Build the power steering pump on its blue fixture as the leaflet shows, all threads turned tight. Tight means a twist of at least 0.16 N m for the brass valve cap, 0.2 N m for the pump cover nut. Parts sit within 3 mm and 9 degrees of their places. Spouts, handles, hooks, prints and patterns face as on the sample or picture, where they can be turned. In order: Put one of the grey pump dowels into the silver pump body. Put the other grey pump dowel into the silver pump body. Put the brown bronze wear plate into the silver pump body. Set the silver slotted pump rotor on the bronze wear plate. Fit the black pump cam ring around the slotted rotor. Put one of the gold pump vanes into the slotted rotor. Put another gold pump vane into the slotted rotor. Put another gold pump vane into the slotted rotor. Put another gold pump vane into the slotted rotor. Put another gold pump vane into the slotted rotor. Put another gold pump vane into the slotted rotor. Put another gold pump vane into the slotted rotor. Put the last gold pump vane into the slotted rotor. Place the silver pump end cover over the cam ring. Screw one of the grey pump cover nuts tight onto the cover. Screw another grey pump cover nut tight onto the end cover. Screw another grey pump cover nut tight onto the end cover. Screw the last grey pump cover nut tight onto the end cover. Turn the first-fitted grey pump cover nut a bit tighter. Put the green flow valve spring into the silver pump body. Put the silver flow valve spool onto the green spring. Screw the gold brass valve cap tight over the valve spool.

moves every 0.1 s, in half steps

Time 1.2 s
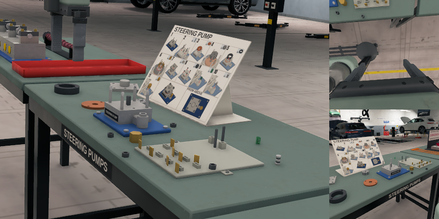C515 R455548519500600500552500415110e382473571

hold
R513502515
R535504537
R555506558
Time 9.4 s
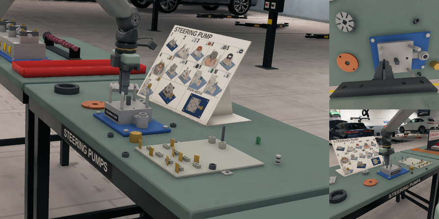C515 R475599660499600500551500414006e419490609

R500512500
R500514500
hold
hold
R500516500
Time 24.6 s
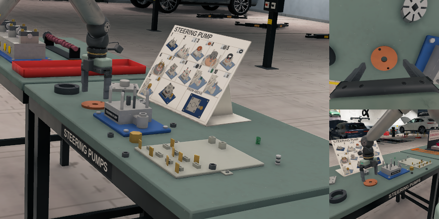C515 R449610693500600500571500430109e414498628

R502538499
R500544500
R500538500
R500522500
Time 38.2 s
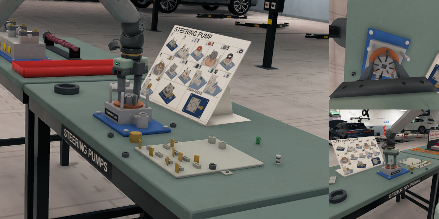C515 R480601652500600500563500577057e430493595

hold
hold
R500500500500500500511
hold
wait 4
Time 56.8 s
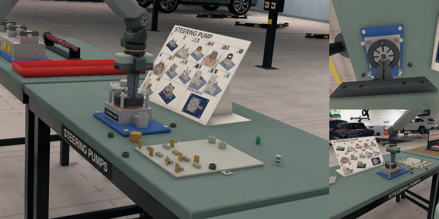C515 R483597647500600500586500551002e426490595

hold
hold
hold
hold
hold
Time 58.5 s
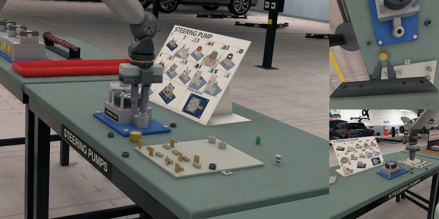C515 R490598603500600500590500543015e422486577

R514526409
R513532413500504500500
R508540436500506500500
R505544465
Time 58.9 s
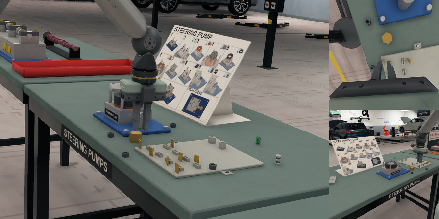C515 R493606587499600500592500540015e426488571

R502528487
R501508496
R500500500
hold
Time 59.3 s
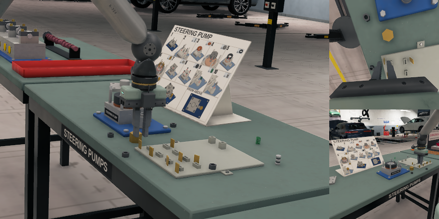C515 R493609586500600500592500540015e428489570

hold
hold
R500516500499498498500
R501530497
R501522497500498500500
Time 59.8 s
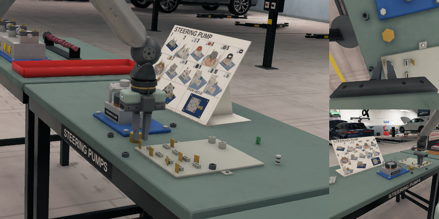C515 R493611586500600500591500541015e429491570

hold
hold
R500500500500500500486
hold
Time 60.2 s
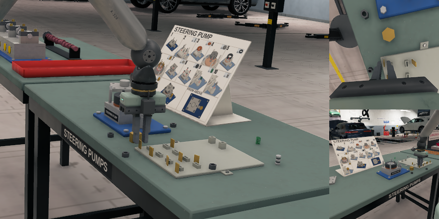C515 R493613585500600500591500542015e430491570

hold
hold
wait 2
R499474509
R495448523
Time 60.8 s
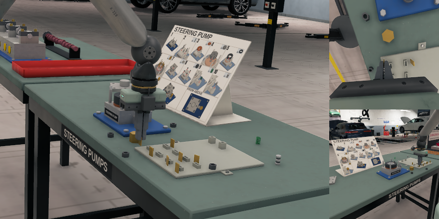C515 R493609587500600500591500541002e429490570

R489438548500498500500
R485444575
R480454593500496500500
R479466600500496500500
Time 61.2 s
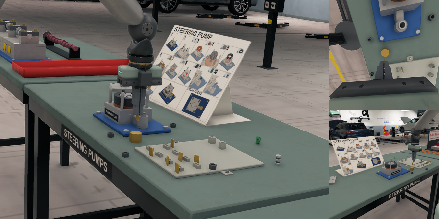C515 R489598604501600500590500544002e421485576

R479472602500496500500
R479472602500494500500
R477470601
R477472602501496502500
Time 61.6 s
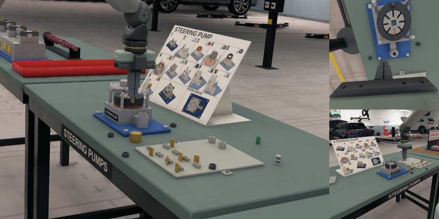C515 R484591627501600500589500547002e419484584

R479472602501494502500
R479474602
R479480600502496499500
R480494593502496499500
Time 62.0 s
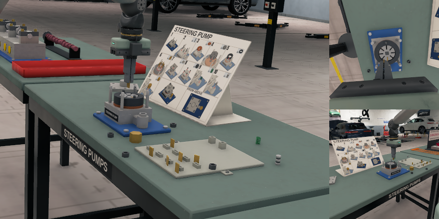C515 R479586647500600500587500549002e420486593

R486520566500498500500e522520528
R491538537
R497528516
hold
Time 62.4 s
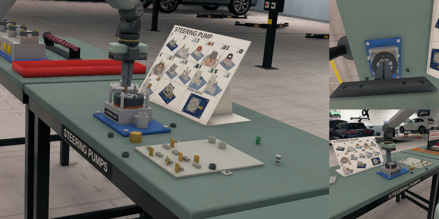C515 R477592657500600500587500550002e424490598

hold
hold
R499502498
R499504498
R502508499502498499500
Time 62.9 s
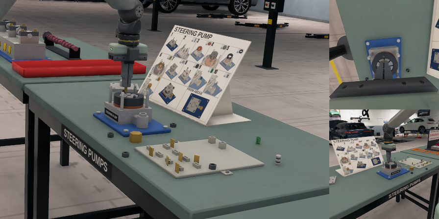C515 R477592657500600500586500550002e424490598

R502510499
R500510500500500500500
R500510500
R500510500
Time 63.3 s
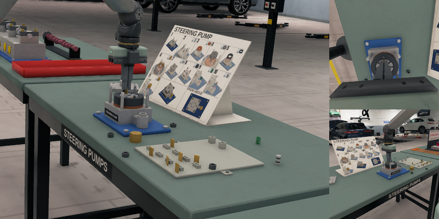C515 R477594657500600500586500551002e425490598

R500510500
R500510500
R500510500
R500510500
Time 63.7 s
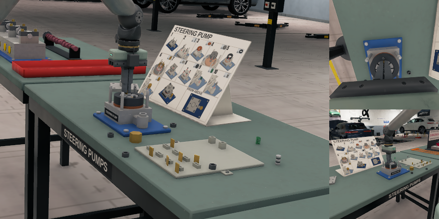C515 R477596657500600500586500551002e426491598

hold
R500502500
hold
hold
R500500500500500500513
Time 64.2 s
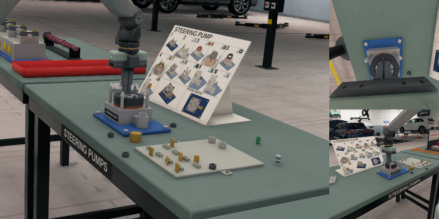C515 R477597657500600500586500551002e426491598

hold
hold
hold
hold
hold
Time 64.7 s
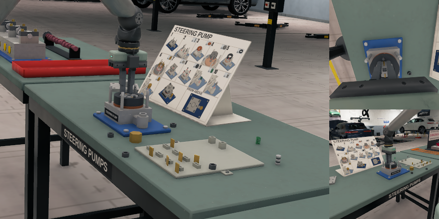C515 R477597657500600500586500551015e426491599

R500476494
R505454484
R514450460500502500500
R523462435498504501500
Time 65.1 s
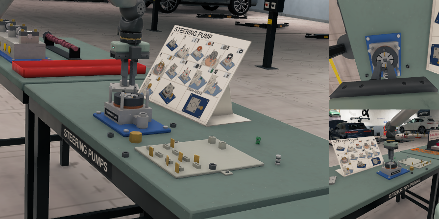C515 R480589650500600500587500550015e423488595

R527484415498506501500
R530504408500508500500
R534516406500508500500
R532520405500508500500
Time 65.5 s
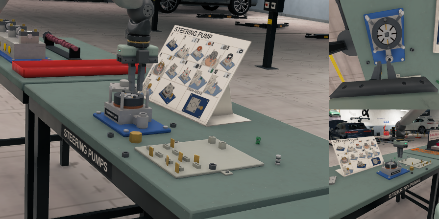C515 R486590630500600500589500545015e421486587

R532522407500508500500
R530522408500508500500
R532522407500508500500
R532520405500508500500
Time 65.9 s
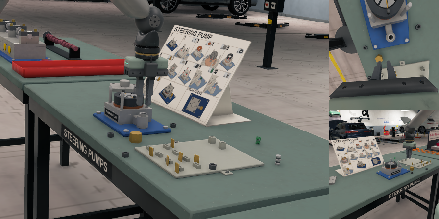C515 R493594611500600500592500540015e423487579

R532520405500510500500
R532520407500510500500
R530520408500508500500
R530522408497508499500
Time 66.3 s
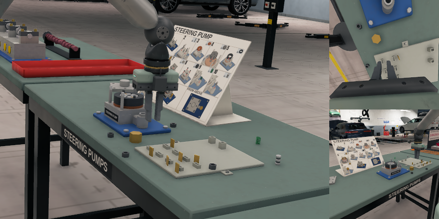C515 R501599588500600501594500533015e427489571

R532522405497508499500
R532522407500508500500
R532520405500508500500
R529520410500508500500
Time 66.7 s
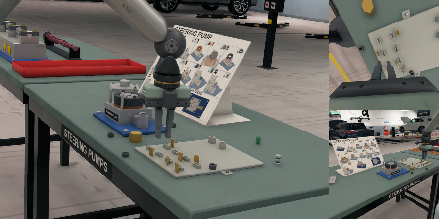C515 R508604567500600500596500527015e433494563

R523528431500508500500
R516532454
R508520478499502498500
hold
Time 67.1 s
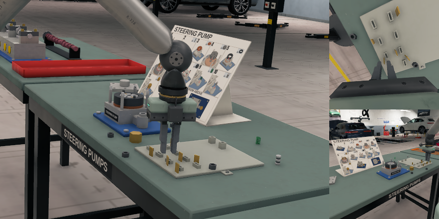C515 R511609558500600500597500524015e437499558

hold
hold
R501516502
R501530502498502501500
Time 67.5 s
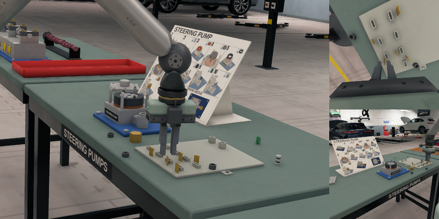C515 R511611558500600500597500523015e437499558

R500522500
R500506500
hold
R500500500500500500486
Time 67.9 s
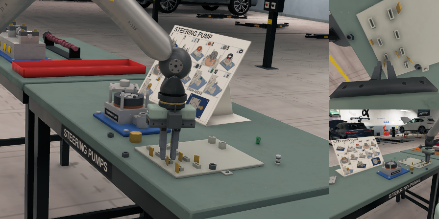C515 R511613558500600499597500523015e438500558

hold
hold
hold
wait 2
R499478509
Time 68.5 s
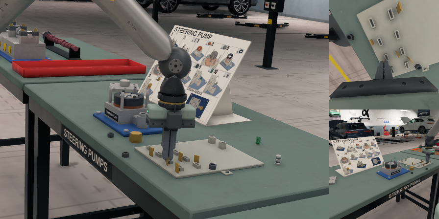C515 R511613558500600499597500523002e438500558

R494458525
R484456554502506499500
R478466579502512499500
R473472591500514500500
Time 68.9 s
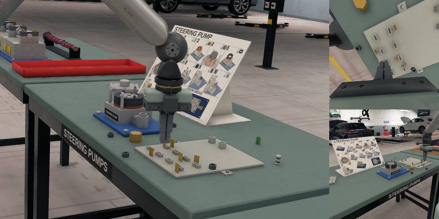C515 R509605567500600500598499519002e433494564

R472474594500514500500
R472476594501514502500
R472478594501514502500
R473478596500514500500
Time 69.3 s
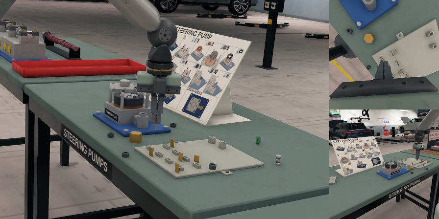C515 R502599590500600500600500507002e428490574

R472478594500514500500
R472476594501514502500
R472478594501514502500
R473478596500514500500
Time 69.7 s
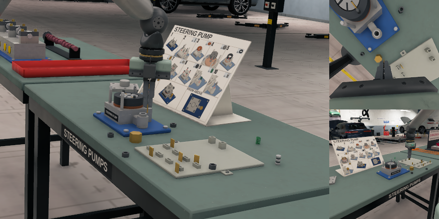C515 R495594611500600500600500496002e424487583

R473476596500514500500
R472476594500512500500
R472478594500512500500
R473478596500514500500
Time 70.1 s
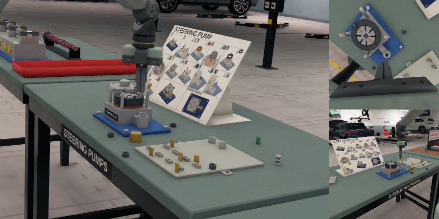C515 R488589633500600500599500486002e421486592

R474480593500514500500
R473490591502514499500
R475502584503512501500
R484522558
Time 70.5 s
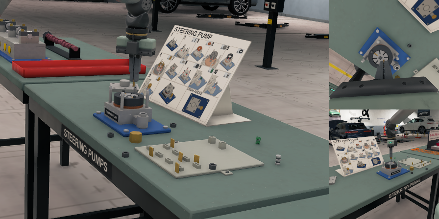C515 R482586653500600500597500475002e420488600

R492540532500502500500
R496528514
hold
hold
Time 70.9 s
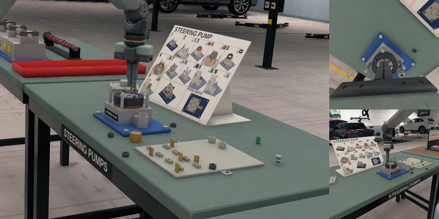C515 R481592657500600500597500474002e422490603

hold
R500502500
R499504498
R499508498
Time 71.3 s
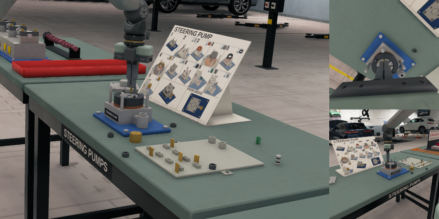C515 R481592657500600500597500474002e422490603

R501510497
R500510500
R500510500
R500512500
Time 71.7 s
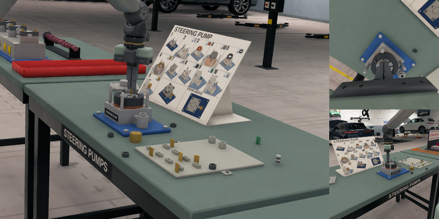C515 R481593657500600500597500474002e423491604

R500500500
hold
hold
hold
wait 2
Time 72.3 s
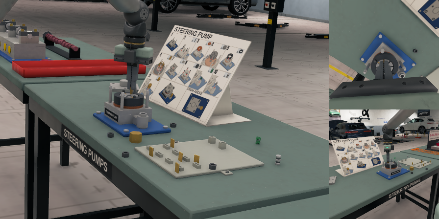C515 R481594657500600500597500474002e423491603

R500494500
R500490500
hold
R500498500
hold
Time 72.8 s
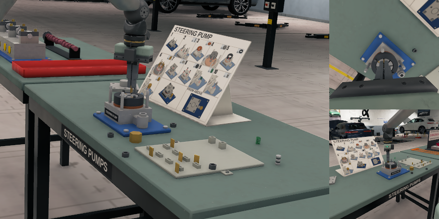C515 R481592657500600500597500474002e423490603

hold
R500502500
R500506500500498500500
R498510501
R500512500
